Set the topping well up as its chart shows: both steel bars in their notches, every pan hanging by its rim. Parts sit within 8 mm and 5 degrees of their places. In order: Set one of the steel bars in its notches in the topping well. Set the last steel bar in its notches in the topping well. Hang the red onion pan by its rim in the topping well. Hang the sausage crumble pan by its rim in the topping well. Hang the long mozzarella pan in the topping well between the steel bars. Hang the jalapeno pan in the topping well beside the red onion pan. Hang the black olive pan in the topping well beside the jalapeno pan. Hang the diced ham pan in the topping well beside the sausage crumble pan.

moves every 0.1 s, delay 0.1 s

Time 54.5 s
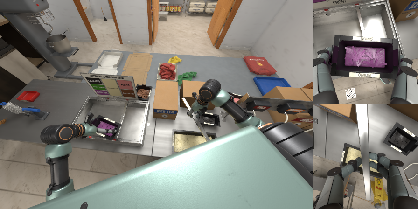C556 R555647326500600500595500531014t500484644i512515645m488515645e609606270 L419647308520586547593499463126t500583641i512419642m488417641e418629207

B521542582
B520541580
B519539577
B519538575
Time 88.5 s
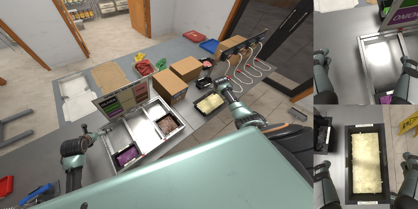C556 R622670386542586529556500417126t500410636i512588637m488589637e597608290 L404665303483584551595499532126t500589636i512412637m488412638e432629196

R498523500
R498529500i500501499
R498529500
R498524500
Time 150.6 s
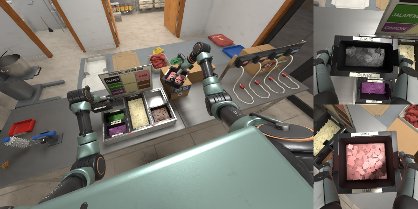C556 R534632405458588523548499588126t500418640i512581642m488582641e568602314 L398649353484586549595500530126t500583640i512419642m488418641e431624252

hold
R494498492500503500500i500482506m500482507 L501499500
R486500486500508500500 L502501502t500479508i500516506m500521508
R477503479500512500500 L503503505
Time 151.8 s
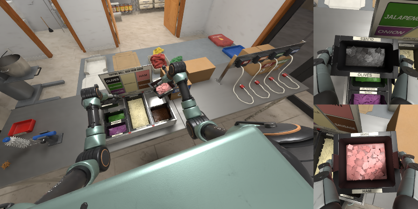C556 R505646389475587542586500551126t500418640i512580642m488582641e540622291 L405658365484585549595500530126t500583640i512420642m488418641e436619260

R470534500501515500500 L506505507
R480528503501511500500 L504503505
R488519504500508500500 L504501503
R496508503 L502499501
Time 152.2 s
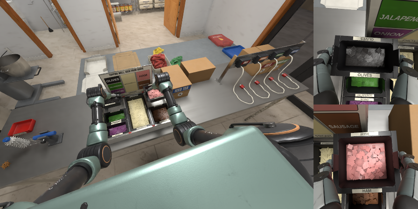C556 R494660390485587547595499532126t500418640i512580642m488582641e530621288 L407661369484585550595500531126t500583640i512420642m488418641e437618263

hold
hold
hold
hold
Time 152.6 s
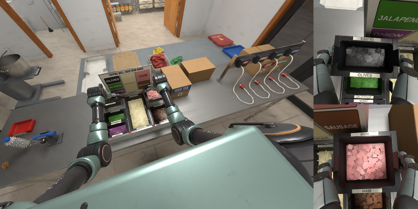C556 R493661390485587547595500530126t500418640i512580642m488582641e530621288 L407661370484585550595500530126t500583640i512420642m488418641e437618263

hold
R502498499 L502498499
R503498499
hold
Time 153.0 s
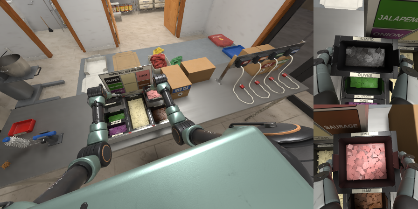C556 R494661390485587547595500531126t500418640i512580642m488582641e530621288 L407661370484585550595500530126t500583640i512420642m488418641e437618263

L502497498
hold
hold
R500509498501501500500 L499510498501499500500
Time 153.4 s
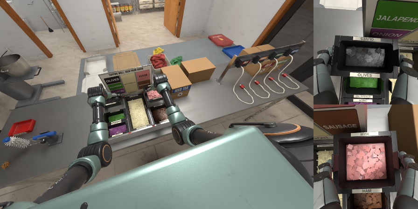C556 R494661390485587547595500531126t500418640i512580642m488582641e530621289 L408661370484585550595500530126t500583640i512420642m488418641e437618263

R500521499 L498522498
R500531498501500500500 L499532497t500477508i500514505m500520507
R501533499 L500533499
R501531498 L500532498
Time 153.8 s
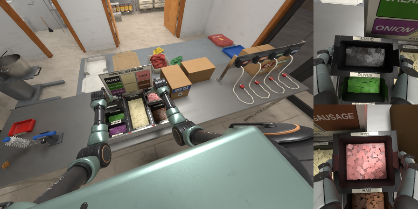C556 R494674391486587548595499530126t500418640i512580642m488582641e531622288 L407674370484585550595499531126t500583640i512420642m488418641e436618262

R501524498 L500524498
R501515498 L500516498
R501509498 L500510498
R500502498 L501503498
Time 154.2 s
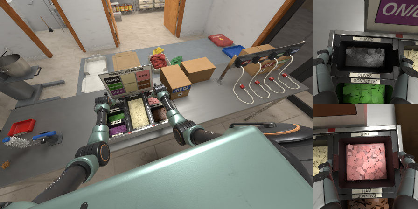C556 R494683391486587548595499530126t500418640i512580642m488582641e532622289 L407682370483585551595500531126t500583640i512420642m488418641e435617264

hold
R500499499t500521507
R500499499
R500500499t500515506i500486505m500486506 L500501498t500484507i500512505m500516507
R500500499500500501500t500505502i500496502m500496502 Lt500495503i500504502m500505503
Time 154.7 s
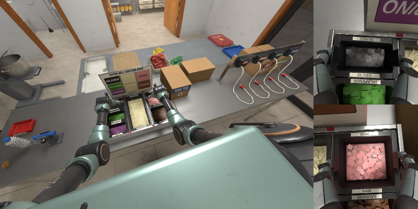C556 R494683391486587548595499530126t500417640i512580642m488582641e531621289 L407683370483585551595501531126t500583640i512419642m488417641e435617264

Rt500499500i500501500m500501500 Lt500501500i500499500m500499500
Rt500498499i500503498m500502498 Lt500501498i500498498m500498498
Rt500498498i500503497m500503497 Lt500502498i500497498m500497498
Rt500498498i500503497 Lt500502498i500497497m500498498
Ri500502498m500503498
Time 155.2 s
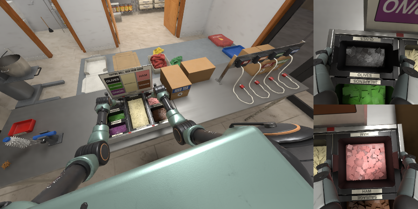C556 R494683391486587548595499530126t500414638i512583640m488585639e531621289 L407683370483585550595500531126t500586638i512417640m488414639e435617264

Rt500498498m500500501 Li500499499
Rt500498499i500502500m500501501 Lm500499499
Rt500498499i500503499m500501500
R500497499i500503499 L501497499i500501501
